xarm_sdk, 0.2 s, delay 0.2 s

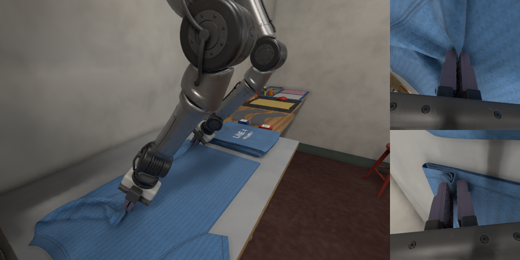R 137 -210 826, 63 0 -78, -78 0 -63, 10. L 44 244 826, 46 22 -86, -78 -37 -51, 3. Base. Camera -372 499 1232, 54 -75 -37, -81 -58 0
right.set_servo_cartesian([137.2, -209.5, 825.5, -141.2, -0.1, -90.1])
right.set_gripper_position(87)
left.set_servo_cartesian([43.7, 244.0, 826.3, -149.5, 0.3, -64.4])
left.set_gripper_position(30)
base.move(0.0, 0.0, 0.0)

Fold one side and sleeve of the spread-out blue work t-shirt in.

right.set_servo_cartesian([134.4, -209.4, 825.5, -152.9, -0.1, -90.1])
right.set_gripper_position(184)
left.set_servo_cartesian([40.0, 242.8, 825.2, -156.2, 0.2, -64.4])
left.set_gripper_position(183)
